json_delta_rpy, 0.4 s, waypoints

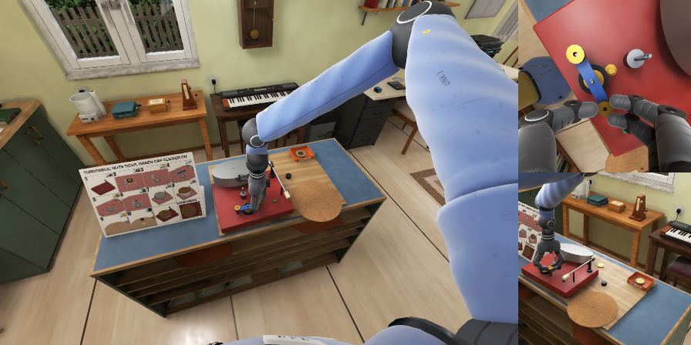R 660 -69 955, 0 0 -100, 94 -34 0, 14, tips 0 -21 159, 15 16 160, -15 15 160. Base. Head -7 46. Camera 138 -14 1687, 69 -8 -72, -12 -99 0

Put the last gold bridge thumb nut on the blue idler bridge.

{"arm": {"position": {"x": 0.2, "y": -0.1, "z": -4.0}, "rotation": {"roll": 0.0, "pitch": -0.1, "yaw": -0.3}, "grip": 0.00, "thumb": {"thumb_x": 0.0, "thumb_y": 3.4, "thumb_z": -1.5}, "index": {"index_x": 0.0, "index_y": -4.5, "index_z": -1.7}, "middle": {"middle_x": 0.0, "middle_y": -2.3, "middle_z": -1.1}}, "base": {"forward": 0.0, "left": 0.1, "turn_left": 0.0}}
